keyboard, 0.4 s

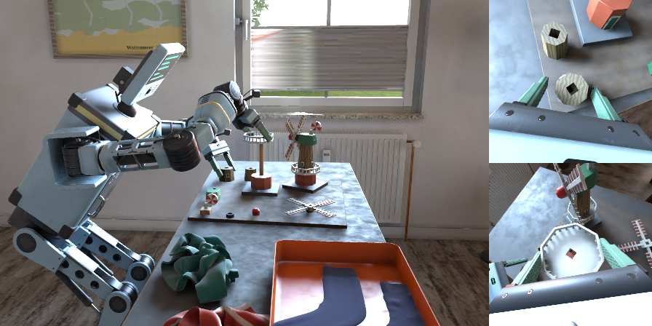R 48 350 1710, 52 77 36, 58 -2 -81, 103. L -76 526 1864, 46 83 -31, -56 -1 -83, 82. Base. Camera 573, 0 26 97, 100 1 0

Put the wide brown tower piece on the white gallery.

R> d10 f11 w8 x15 L> d1 f4 s1 x46
